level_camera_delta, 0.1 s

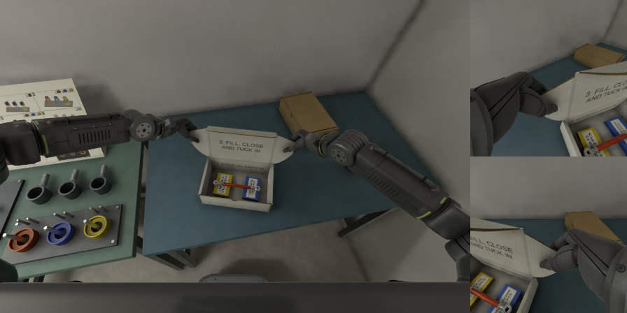R 166 544 397, -62 78 2, 15 10 98, 0, tips 13 32 106, 18 44 106, 3 45 106, -11 44 103, -24 49 92. L -128 543 438, 60 78 -15, -11 -10 -99, 3, tips 13 -31 105, 17 -45 106, 4 -49 105, -10 -45 103, -23 -48 92. Base. Head 0 56. Camera 703, 0 83 56, 100 0 0

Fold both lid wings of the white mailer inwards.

R498500496501510499500t501512496i499494498m500501499r501497499l501492500 L501500494501491500497t500499499i500504500m500504500r500501499l500504500
